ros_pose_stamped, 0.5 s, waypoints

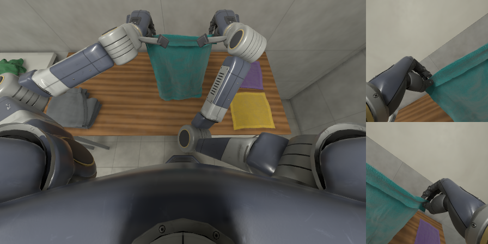R 586 -119 1254, 53 8 -85, 85 4 53, 1, tips 13 39 124, 26 54 125, 4 56 127, -13 50 123, -28 49 109. L 584 121 1254, 53 -8 -85, -85 5 -53, 1, tips 18 -37 125, 23 -54 127, 5 -53 125, -13 -47 122, -27 -49 109. Base. Head 0 69. Camera 90 1 1600, 36 0 -93, 0 -100 0
right_pose: {position: {x: 0.5855, y: -0.1191, z: 1.2545}, orientation: {x: 0.656, y: 0.702, z: 0.218, w: 0.170}}
right_gripper: {position: 0.0014}
right_thumb: {thumb_x: 0.0131, thumb_y: 0.0386, thumb_z: 0.1242}
right_index: {index_x: 0.0257, index_y: 0.0537, index_z: 0.1252}
right_middle: {middle_x: 0.0041, middle_y: 0.0563, middle_z: 0.1275}
right_ring: {ring_x: -0.0133, ring_y: 0.0501, ring_z: 0.1229}
right_little: {little_x: -0.0276, little_y: 0.0492, little_z: 0.1092}
left_pose: {position: {x: 0.5839, y: 0.1213, z: 1.2536}, orientation: {x: -0.655, y: 0.703, z: -0.218, w: 0.171}}
left_gripper: {position: 0.0014}
left_thumb: {thumb_x: 0.0184, thumb_y: -0.0368, thumb_z: 0.1248}
left_index: {index_x: 0.0227, index_y: -0.0536, index_z: 0.1266}
left_middle: {middle_x: 0.0046, middle_y: -0.0527, middle_z: 0.1254}
left_ring: {ring_x: -0.0128, ring_y: -0.0473, ring_z: 0.1220}
left_little: {little_x: -0.0271, little_y: -0.0492, little_z: 0.1093}
base: {forward: 0.0000, left: 0.0000, turn_left: 0.000}
head: {pan: -0.001, tilt: 1.201}

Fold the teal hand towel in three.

right_pose: {position: {x: 0.6270, y: -0.1197, z: 1.2252}, orientation: {x: 0.656, y: 0.702, z: 0.219, w: 0.172}}
right_gripper: {position: 0.0000}
right_thumb: {thumb_x: 0.0186, thumb_y: 0.0708, thumb_z: 0.1081}
right_index: {index_x: 0.0200, index_y: 0.0376, index_z: 0.1177}
right_middle: {middle_x: 0.0049, middle_y: 0.0418, middle_z: 0.1201}
right_ring: {ring_x: -0.0126, ring_y: 0.0480, ring_z: 0.1217}
right_little: {little_x: -0.0275, little_y: 0.0492, little_z: 0.1092}
left_pose: {position: {x: 0.6264, y: 0.1222, z: 1.2236}, orientation: {x: -0.655, y: 0.702, z: -0.218, w: 0.172}}
left_gripper: {position: 0.0000}
left_thumb: {thumb_x: 0.0190, thumb_y: -0.0708, thumb_z: 0.1082}
left_index: {index_x: 0.0186, index_y: -0.0309, index_z: 0.1169}
left_middle: {middle_x: 0.0042, middle_y: -0.0444, middle_z: 0.1207}
left_ring: {ring_x: -0.0128, ring_y: -0.0481, ring_z: 0.1218}
left_little: {little_x: -0.0275, little_y: -0.0500, little_z: 0.1093}
base: {forward: 0.0001, left: 0.0002, turn_left: 0.000}
head: {pan: 0.000, tilt: 1.199}
